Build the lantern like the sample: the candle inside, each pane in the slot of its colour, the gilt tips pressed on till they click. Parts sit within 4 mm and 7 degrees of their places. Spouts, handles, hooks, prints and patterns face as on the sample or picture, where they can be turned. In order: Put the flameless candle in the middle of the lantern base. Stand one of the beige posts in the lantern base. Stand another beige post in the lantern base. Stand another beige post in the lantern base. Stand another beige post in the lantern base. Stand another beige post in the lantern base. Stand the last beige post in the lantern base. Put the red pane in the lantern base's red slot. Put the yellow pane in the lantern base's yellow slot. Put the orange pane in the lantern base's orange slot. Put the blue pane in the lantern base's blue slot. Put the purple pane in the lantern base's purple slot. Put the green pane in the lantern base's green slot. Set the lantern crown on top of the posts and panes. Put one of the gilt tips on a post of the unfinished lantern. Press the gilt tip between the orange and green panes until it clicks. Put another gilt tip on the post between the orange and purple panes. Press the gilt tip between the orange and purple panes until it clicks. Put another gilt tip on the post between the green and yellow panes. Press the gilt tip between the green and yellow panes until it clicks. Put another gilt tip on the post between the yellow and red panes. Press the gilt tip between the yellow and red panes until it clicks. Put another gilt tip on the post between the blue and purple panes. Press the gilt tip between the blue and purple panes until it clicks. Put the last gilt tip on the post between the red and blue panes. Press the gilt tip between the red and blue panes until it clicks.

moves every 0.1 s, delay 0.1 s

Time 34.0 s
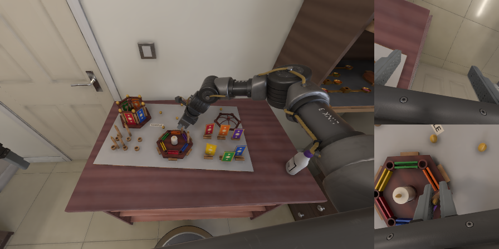C548 R491648375457589517537500593011e573562339 L366604297500600500401500486110e354508242

L492500491502505499500e495504483
L491501489503506499500e494507479
L491502487504507499500e493511476
L492504486504508498500e490517471
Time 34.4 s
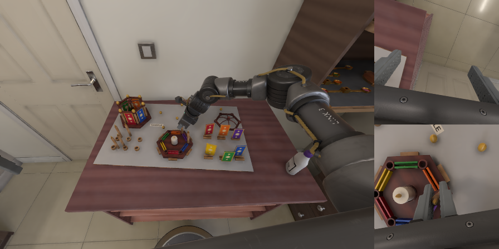C548 R491648375457589517537500593011e573562339 L363605293501600504400502492110e351511235

L494507486505510498500e491520473
L497510488505512497500
L501513489506514497500
L505515492506516496500e490533476
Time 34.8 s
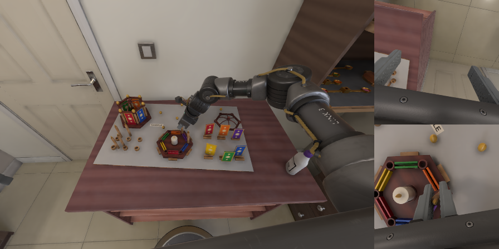C548 R491648375457589517537500593011e573562339 L361607288505599510400505505110e348518224

L510517495507518497500e490538480
L514518499507520497500e491539487
L519518504508522497500e492539492
L524518508508524497500e492541497
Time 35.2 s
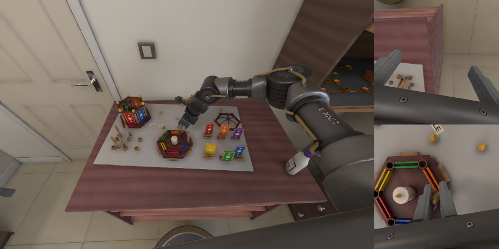C548 R491648375457589517537500593011e573562339 L364613286513598517405508529110e344532216

L528517513509527498500e493542505
L530515516510528499500e495539511
L533512519511529500500
L535508521511529501500
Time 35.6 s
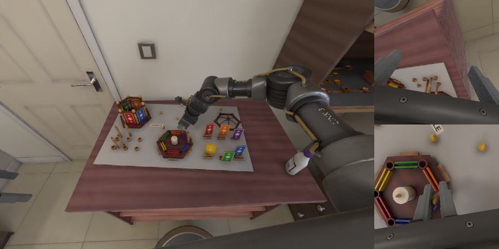C548 R491648375457589517537500593011e573562339 L374620290523595522421505561110e341547217

L535505522511530502500e498530525
L534502523511530503500e500523529
L533500523511529504500e501515532
L531498521510528505500e502512533
